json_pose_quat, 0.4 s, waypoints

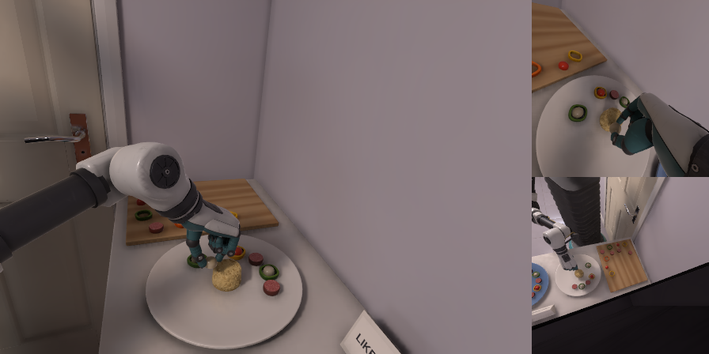R 460 -451 77, 0 0 -100, 96 -29 0, 8, tips 15 30 124, 15 63 125, 7 44 66, -10 42 59, -22 41 54. Base. Camera 157 -765 432, 75 53 -39, 61 -79 11
{"arm": {"position": [0.460, -0.451, 0.077], "rotation": [0.000, 0.804, 0.594, 0.001], "gripper": 0.008, "thumb": [0.015, 0.030, 0.124], "index": [0.015, 0.063, 0.125], "middle": [0.007, 0.044, 0.066], "ring": [-0.010, 0.042, 0.059], "little": [-0.022, 0.041, 0.054]}, "base": [0.000, 0.000, 0.000]}

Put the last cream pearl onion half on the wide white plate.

{"arm": {"position": [0.417, -0.507, 0.043], "rotation": [0.000, 0.806, 0.592, 0.002], "gripper": 0.000, "thumb": [0.016, 0.036, 0.122], "index": [0.016, 0.058, 0.124], "middle": [0.007, 0.044, 0.067], "ring": [-0.011, 0.042, 0.059], "little": [-0.021, 0.040, 0.054]}}
